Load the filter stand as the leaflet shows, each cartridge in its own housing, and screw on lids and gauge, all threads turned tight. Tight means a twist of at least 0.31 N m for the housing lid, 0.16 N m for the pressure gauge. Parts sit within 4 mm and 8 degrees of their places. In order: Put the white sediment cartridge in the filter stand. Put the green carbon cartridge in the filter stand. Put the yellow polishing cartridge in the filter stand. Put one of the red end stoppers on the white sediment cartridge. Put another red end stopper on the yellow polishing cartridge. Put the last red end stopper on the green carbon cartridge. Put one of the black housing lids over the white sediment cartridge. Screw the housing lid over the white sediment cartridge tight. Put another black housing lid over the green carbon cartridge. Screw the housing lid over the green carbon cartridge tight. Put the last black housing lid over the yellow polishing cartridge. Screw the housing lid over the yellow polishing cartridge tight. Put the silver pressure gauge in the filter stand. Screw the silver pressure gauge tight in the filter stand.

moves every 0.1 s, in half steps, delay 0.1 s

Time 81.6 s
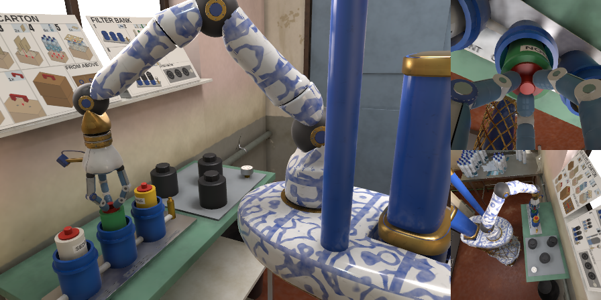C519 R426593427500600500548500588015t500485646i515508646m487507646e496489432

Rt500485501i512507501m488507501
Rt500481500i515509500m485509500
Rt500482500i516510500m484509500
Rt500489500i510506500
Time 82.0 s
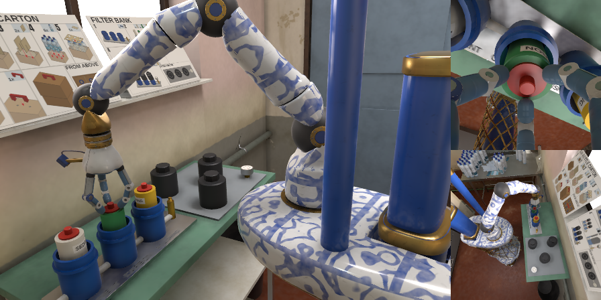C519 R426593427500600500548500588042t500470647i526514647m476514646e496489432

hold
hold
hold
R502490500
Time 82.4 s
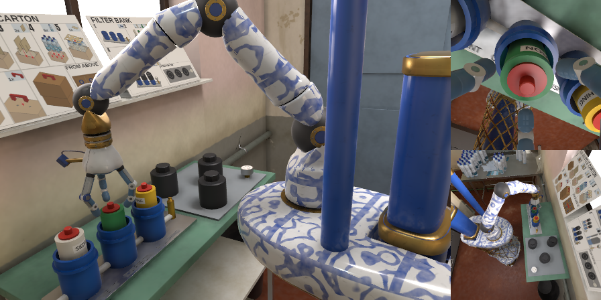C519 R426593427500600500548500588065t500459647i535520646m465520646e496489432

R502476500498500502500
R502466504495498510500
R503466510493496517500
R505470518488496523500
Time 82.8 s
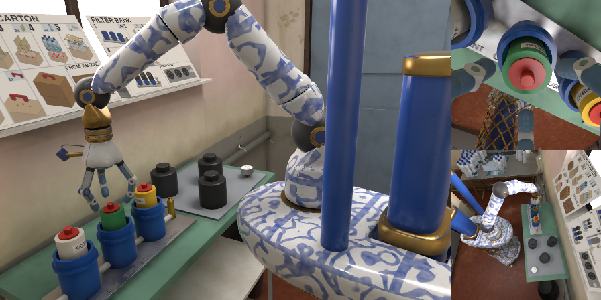C519 R426590427499600499548501588065t500459647i535520646m465520646e499487432

R508472529488494529500
R509476541487492533500
R510480547489490535500
R512488555493490536500
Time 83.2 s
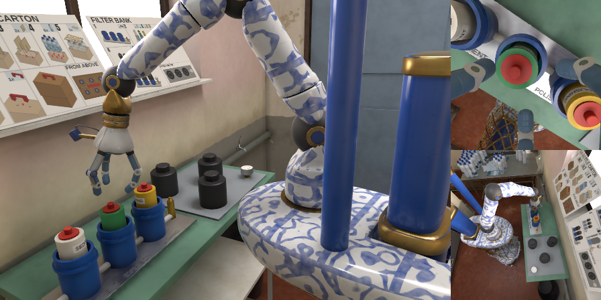C519 R427583433477597490541519589065t500459647i535520646m465520646e511480438

R513494563499488534500
R514498573506486531500
R515502585512484527500
R516506596518480522500
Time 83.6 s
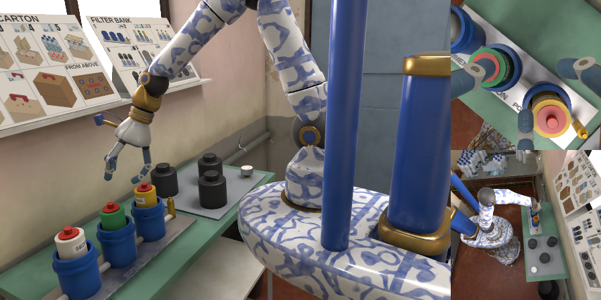C519 R429581446455588485527529592065t500459647i535520646m465520646e521476445

R516508602525478514500
R516512602529478508500
R514514601530478504500
R514514599530476502500
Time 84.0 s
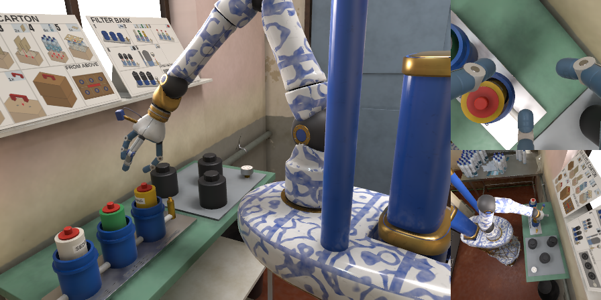C519 R432582464446584491511518598065t500459647i535520646m465520646e526477455

R516514602530478502500
R516514602530478500500
R514514601529480494500
R513514593523482484500
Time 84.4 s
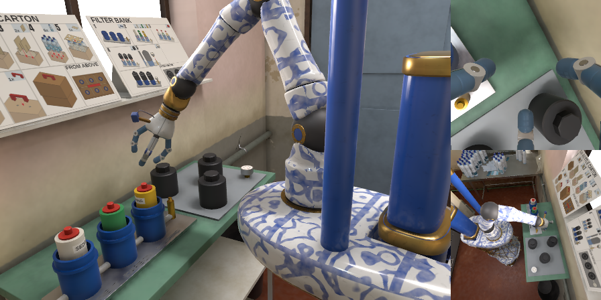C519 R435586489445583501492494599065t500459647i535520646m465520646e527481465

R508514579518484475500
R507512567513488469500
R505510561507490464500
R504510554503492462500
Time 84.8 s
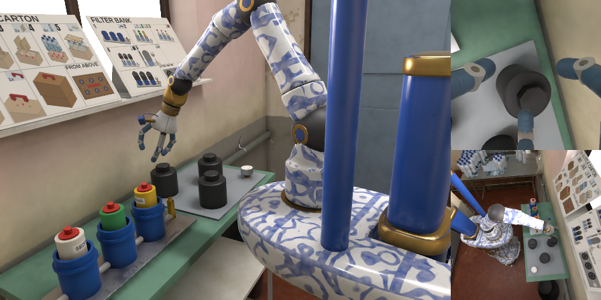C519 R437589507458591506477483596065t500459647i535520646m465520646e520485468

R502514548501494462500e446544522
R503516540501496466500
R501516532498496470500
R500518522498496478500
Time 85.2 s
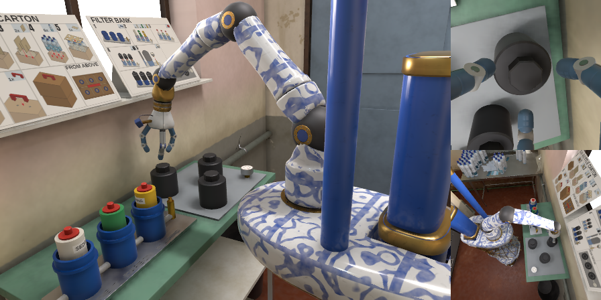C519 R439592518483598504468490594066t500459647i535520646m465520646e509494473

R499524510499498486500
R500520504501500492500
R500510500
hold
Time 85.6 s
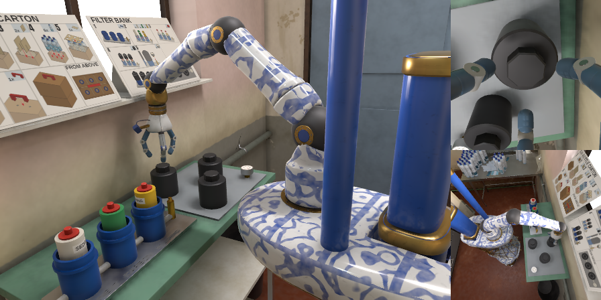C519 R439597521495600503465496594066t500459647i535520646m465520646e502501475

hold
hold
R500510504498508500500
R499522508498516500500
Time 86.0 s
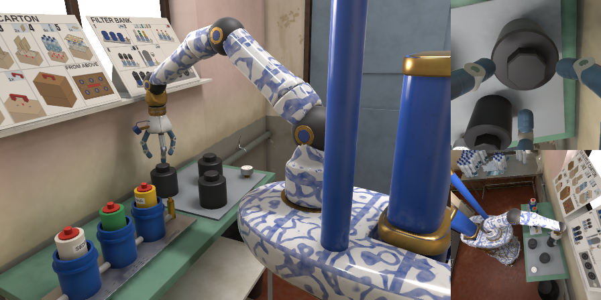C519 R439597521496600503465496594066t500459647i535520646m465520646e502501475

R499528508500522502500
R500528504500524502500
R502528502500522502500
R500528500500518500500
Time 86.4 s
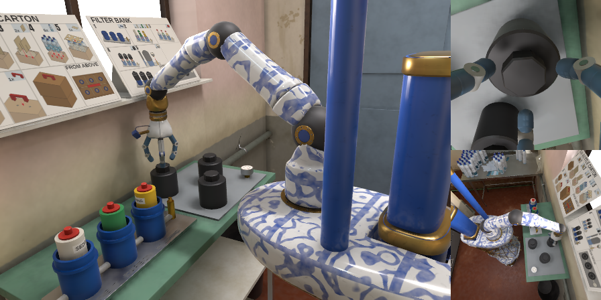C519 R439602522496600503479497598066t500459647i535520646m465520646e500504476

R500524500
R500518500500502500500
hold
hold
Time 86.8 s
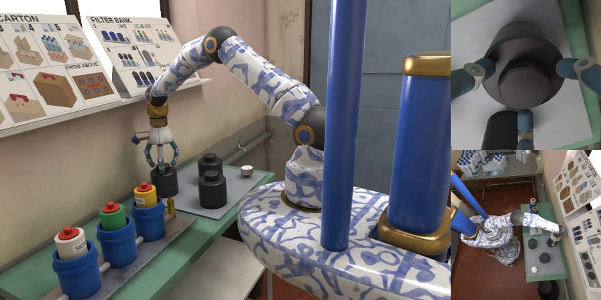C519 R439608523496600503487497599066t500459647i535520646m465520646e498506477

hold
Rt500505500i496498500m504498500
hold
Rt500505500i496498500m504498500
Rt500505500i496498500m504498500
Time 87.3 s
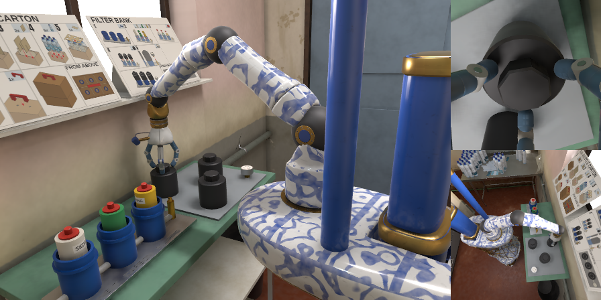C519 R439608522496600503487497599059t500463647i533519647m467519646e498506477

Rt500505500i496498500m504498500
Rt500505500i496498500m504498500
Rt500505500i496497500m504498500
Rt500499500i496497500m504498500
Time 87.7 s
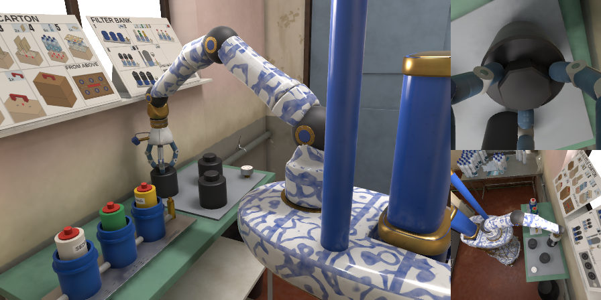C519 R439608522496600503487497599049t500468647i529517646m471517646e498506477

Ri501500500m504498500
Rt500507498i494496498m505497498
Rt500518494i482490492m517490493
Rt500525490i472484485m526485486
R500492500t500525489i471483484m528483484
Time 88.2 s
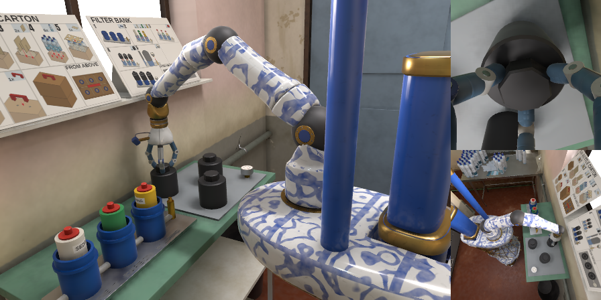C519 R439608522496600503487497599044t500470646i526516646m475515646e498506477

R500478500
R500466498504498504500
R502458498511496513500
R503452492518492522500
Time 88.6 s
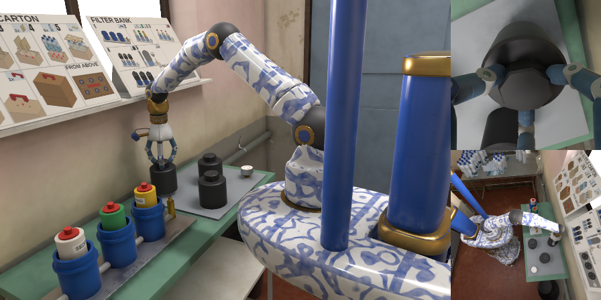C519 R439603522493600505486494599043t500471646i525516646m475515646e500504476

R501446482524488526500
R497440466524484526500
R490436447521476520500
R485438433515470509500
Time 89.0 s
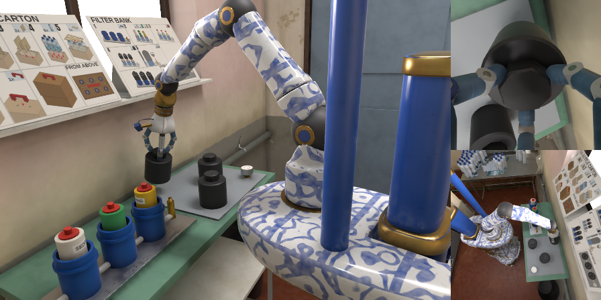C519 R438592518474595520479475594043t500471646i525516646m475515646e509490467

R482444422510466501500
R481454414506462494500
R481462410507460493500
R479468408507458493500
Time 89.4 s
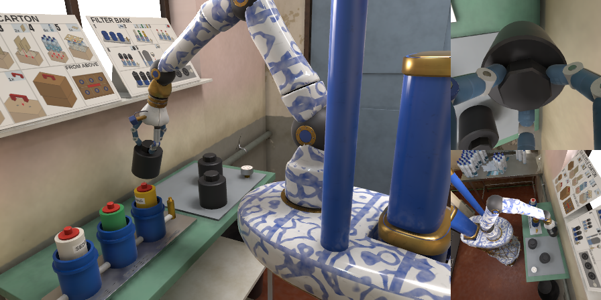C519 R435580500468593519455467583043t500471646i525516646m475515646e516482457

R477472408506456494500
R479474406506454494500
R479476406506452494500
R477476406508452495500
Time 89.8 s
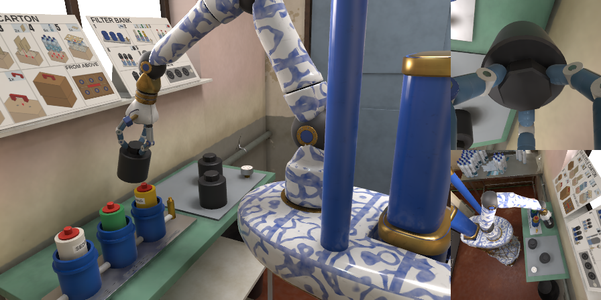C519 R430575480467593514429465562043t500471646i525516646m475515646e519478450

R477478406508452495500
R479478406508452497500
R479478406508452497500
R479478406508452497500
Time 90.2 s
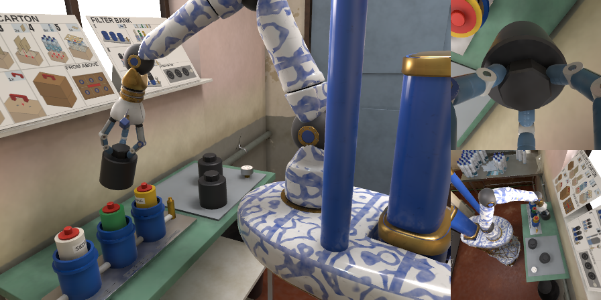C519 R426570460466594508411465530043t500471646i525516646m475515646e520477445

R478478404508452499500
R479478406508454499500
R479478406506456500500
R477480406506456500500
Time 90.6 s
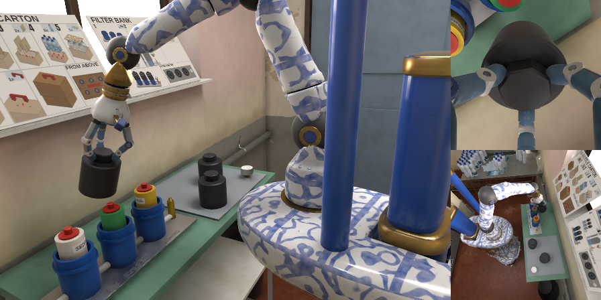C519 R421565439465594502406465495043t500471646i525516646m475515646e519477442

R477480406506458500500
R480484404506462498500
R480490404504466496500e462518495
R477496410503470488500
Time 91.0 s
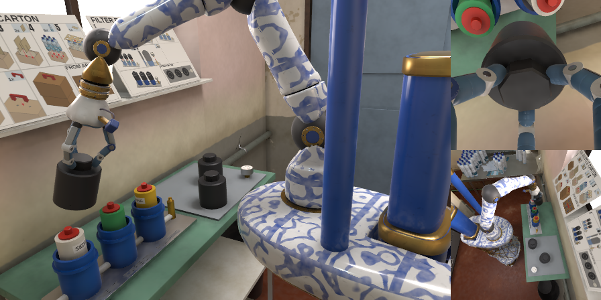C519 R417562418466594496412467466043t500471646i525516646m475515646e514478440

R478504424504476472500
R481516440505480462500i473482485
R485530459505486458500
R494546477505490468500
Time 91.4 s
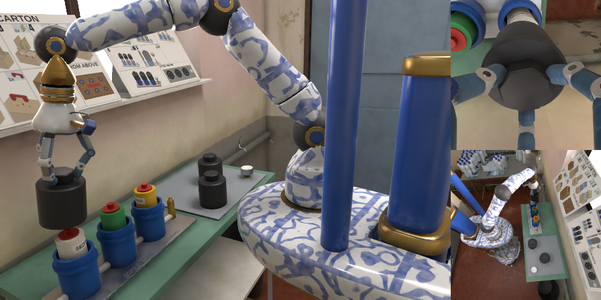C519 R413564403489599495415488450043t500471646i526515646m476515646e498488437

R499562492501496484500
R502562498
R500550502
R500532502
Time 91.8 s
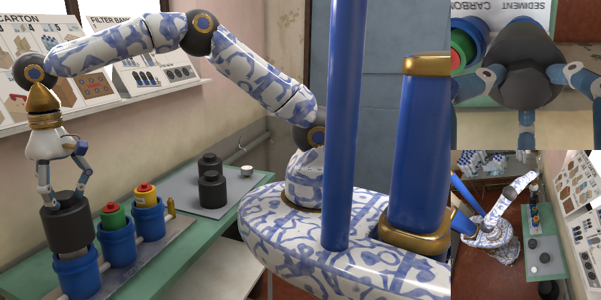C519 R413576401500600496415498447043t500471646i526515646m476515646e487499435

hold
R502502500
hold
hold
R498498498
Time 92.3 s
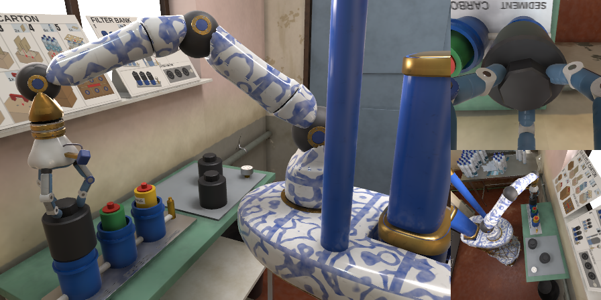C519 R413580401500600496415498447043t500471646i526515646m476515646e486499435

R498502496
R498508498500504500500
R498512500500510500500
R500510500498518500500
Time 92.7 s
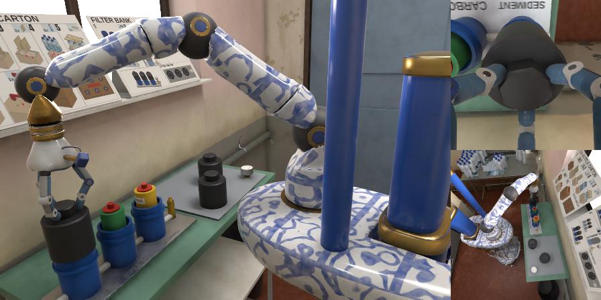C519 R412581401500600496414498449043t500471646i526515646m476515646e485500435

R502508500498528500500
R500508500500536502500
R500508500500538500500
R500508498500536500500t500525489i473483486m526482485
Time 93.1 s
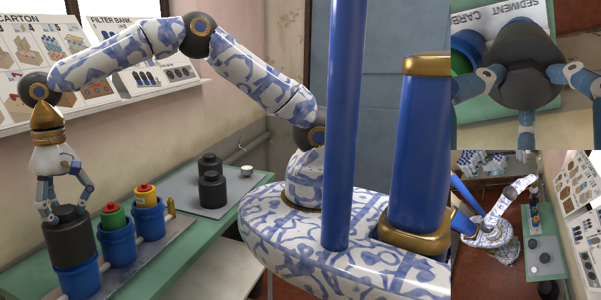C519 R412583401499600496406497466043t500471646i526515646m476515646e486500434

R500508498500536500500
R500508498500538500500
R500508498500538500500
R500506498500538500500
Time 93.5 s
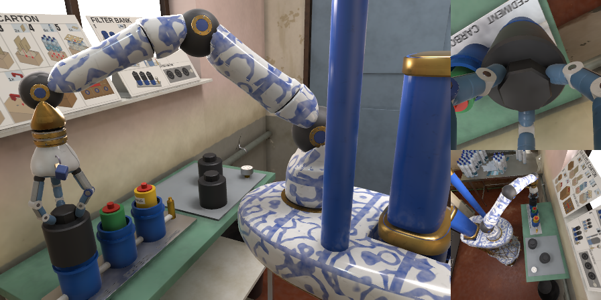C519 R412583401498600496400498497042t500471646i526515646m476515646e486499432

R500504498500538500500
R500504498500536500500
R500504496500536500500
R498504496500538500500
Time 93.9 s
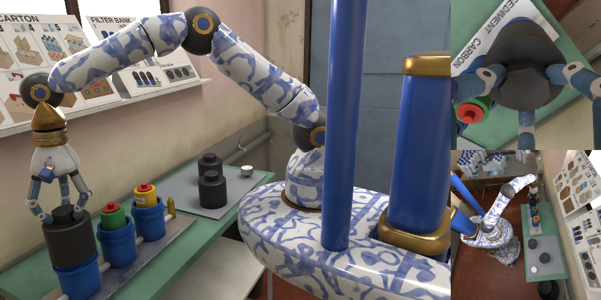C519 R412583401497600497403498524042t500471646i525515646m476515646e487498430

R498504496500538500500
R498504496500528500500
R500504496500514500500
hold
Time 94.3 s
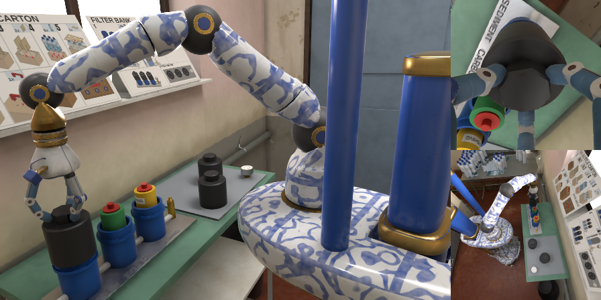C519 R412584401497600498411498546042t500471646i525515646m475515646e488497428

hold
R500500500500500500500
hold
hold
hold
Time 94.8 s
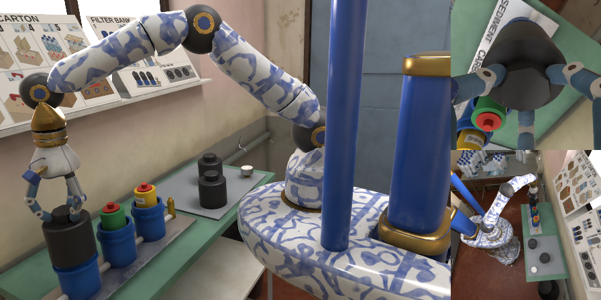C519 R412583401497600498412498547042t500471646i525515646m475515646e488497428

R500498500
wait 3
R500500500t500524490i474485487m525483486
R500502498t500512496i487492495m513491495
R498504496500502500500t500499500i500500501m500500501
R498506496i501500500m499500500
R500506498500498500500t500499500i501501500m499500500
R500504498500498500500t500499500i502501500m499500500
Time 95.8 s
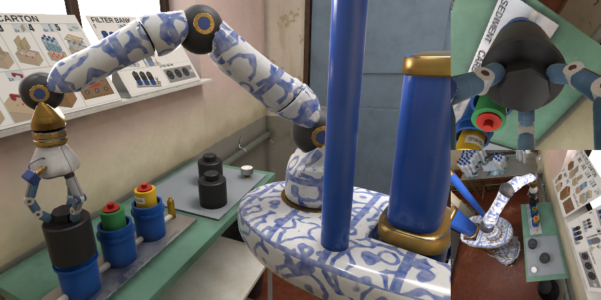C519 R412583401496600498412498547046t500469647i526516646m474516646e488497427

R500502500500502500500t500497500i503501500m499501500
R500502500502502496500t500492500i506503500m494503500
R498502502502498494500t500491500m493504500
R498500502502498494500t500492500i504502500m495502500
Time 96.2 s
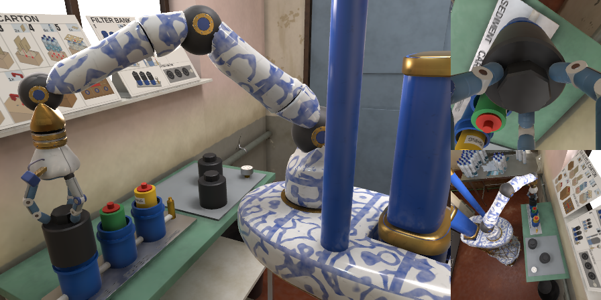C519 R412584401498600499412498547052t500466646i530518646m471518646e487498427

Rt500495500
Rt500499500
Rt500502500
R500500500500496502500t500503500
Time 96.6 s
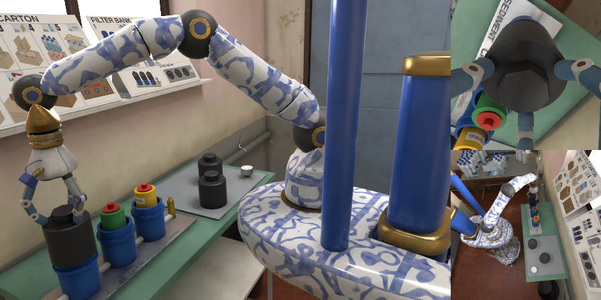C519 R412584401500600500411500546064t500458646i533520646m466519646e486499427

R500500500500472500500
R500500500500444500500t500501500i499499500m501500500
R500500502502418500500i501500500m500501500
R500500500502400500500m500501500
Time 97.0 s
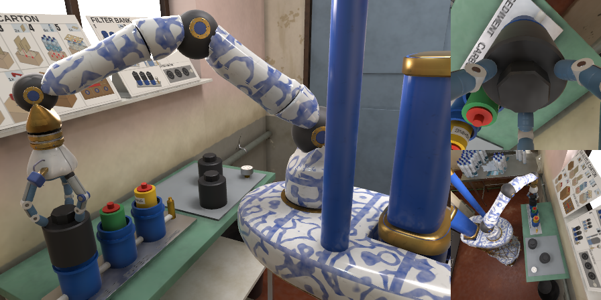C519 R412584401500600500404500527062t500461646i533520646m466519646e486499428

R500500500500392498500m499500500
R500500500500392498500m500499500
R500500500502392500500
R502500500502392500500
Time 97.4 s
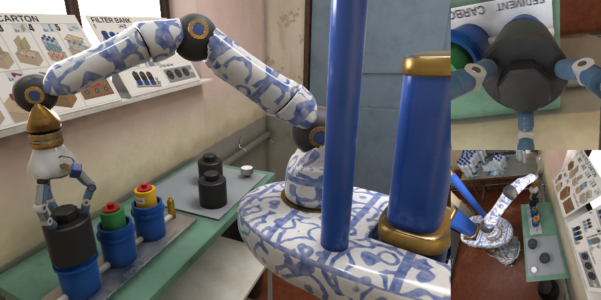C519 R412584401500600500412500452063t500461646i534520646m466520646e484501432

R502502500502392498500
R500502500502392498500
R500502500500392500500e490516525
R500502500500392500500i501498501
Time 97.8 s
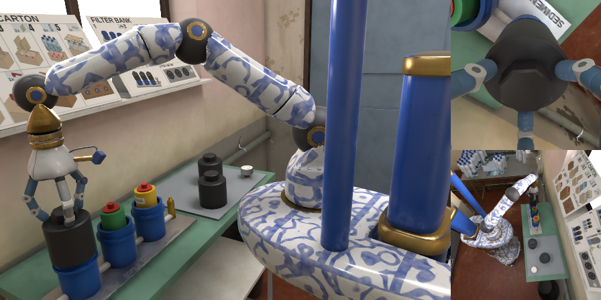C519 R412584401500600500475500403062t500461646i533521646m466519646e483503436

R502502502502390500500
R500502500502390500500
R500502500502392500500
R500502502502392500500i502498501
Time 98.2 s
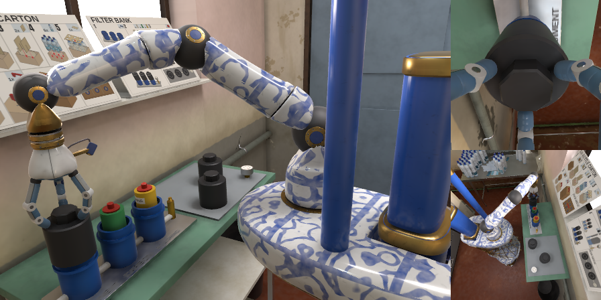C519 R412584401500600500553500415062t500461646i533520646m466519646e481506441

R500504502502392500500
R500504500502392500500e490522521
R500504500500392500500
R500504502500398500500i503499500m500501500
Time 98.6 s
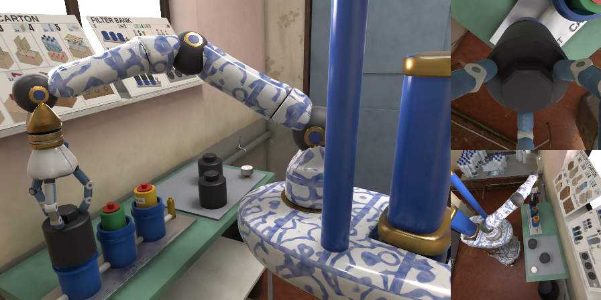C519 R412584401500600500598500480061t500461646i533519647m466519646e480510444

R500504500500436500500
R500504500500476500500
hold
hold
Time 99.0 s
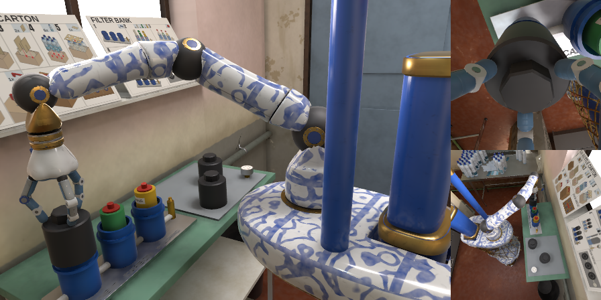C519 R412584401500600500596500529062t500461646i534519647m466519646e479512447

R500502502500504500500t500502500i499498500m502500500
R502500502t500504500i496498500m504499500
Rt500504500
R502498500t500504500i495498500m504498500
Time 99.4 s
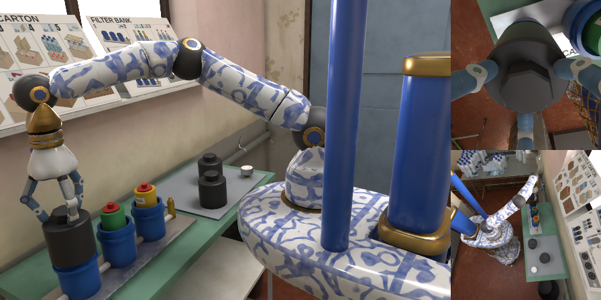C519 R412584401500600500596500528061t500462646i534519647m467519646e479512447

Rt500504500i496498500m504498500
R502498500t500504500i496498500
Rt500504500i496498500m503498500
R500500500500498500500t500504500i496498500m503498500
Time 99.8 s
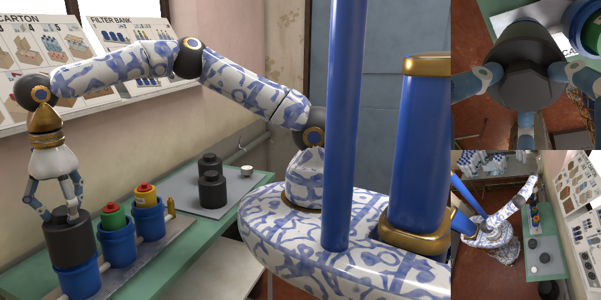C519 R413583401500600500596500527049t500468646i528516647m472516646e479512447

R500500500500500500500t500499500i500501500m504498500
R500500500500508500500t500508498i489494496m510494497
R500500500500534500500t500517494i478487490m520488491
R500500500500564500500t500524489i470483483m528483484
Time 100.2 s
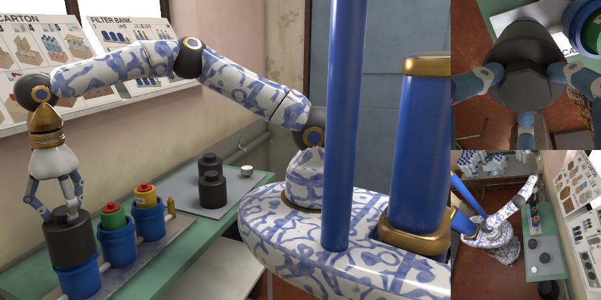C519 R413583401500600500597500526046t500469646i527515647m474516646e479512447

R500498500500592502500t500523490
R500498500500610502500i472484484
R500498500498616502500m526482485
R500498502498618500500e507486487
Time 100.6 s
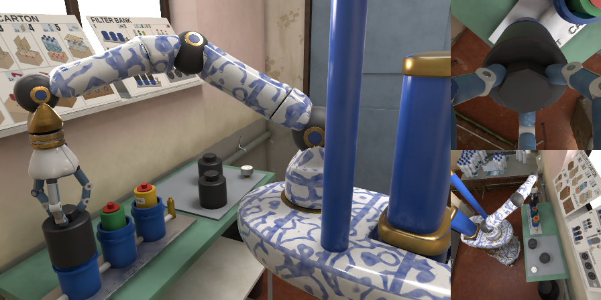C519 R413584401500600500593500464042t500471646i525515646m475516646e481508444

R500498502498620500500
R500498502500620502500
R500496502500618502500
R500496502498618500500
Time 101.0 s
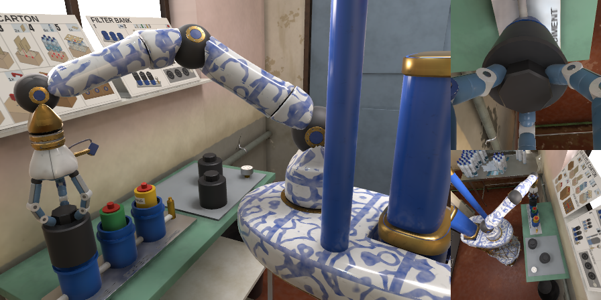C519 R413584401500600500531500405042t500471646i525515646m475516646e482505440

R500496504498620500500
R500496504500620502500
R500496504500618502500i472483485m525481485
R500496504500618502500
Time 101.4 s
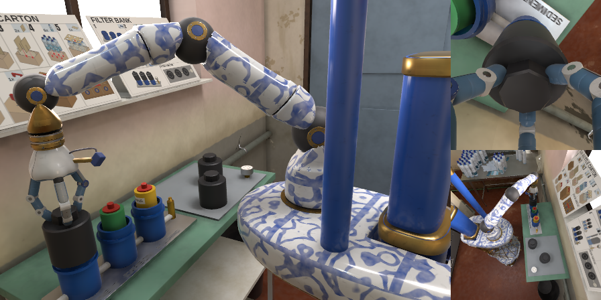C519 R412584401500600500446500416042t500471646i525515646m475516646e484502435

R500496504500620502500e507490483
R500496504500620502500
R500496504498618502500
R500496504500618502500
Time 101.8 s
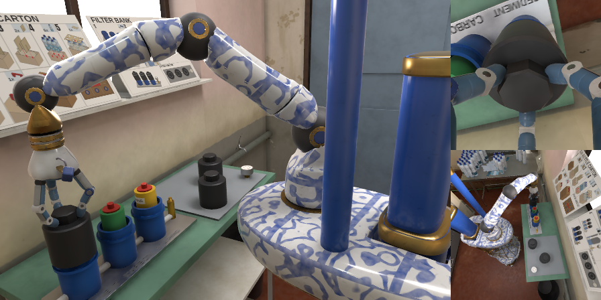C519 R412584401500600500401500489042t500471646i526514646m476516646e485500430

R500496504500620502500
R500496504500618502500m524480485
R500494504500618502500
R500494502500620502500
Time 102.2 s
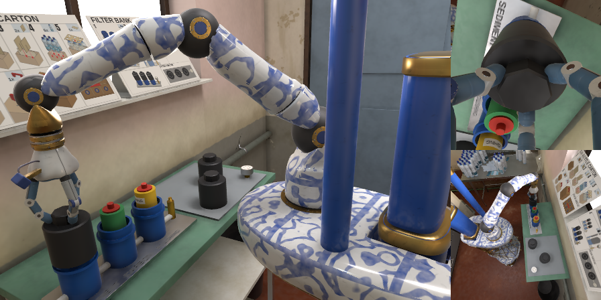C519 R412585401500600500428500570042t500470646i525514646m475515646e487499425

R500494502500620502500
R500494502500618502500
R500494502500618502500
R500494500500618502500i475484485
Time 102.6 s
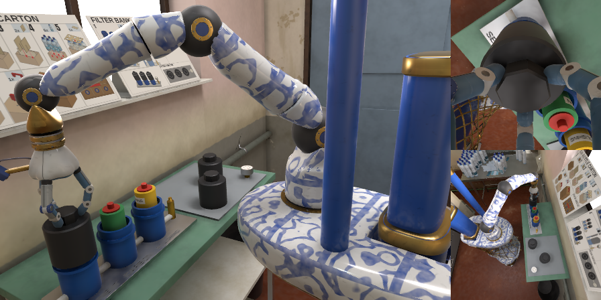C519 R412585401500600500508500600042t500469646i524514646m474514646e488498420

R500494500500620502500
R498494500500612502500
R498494502500570500500
hold
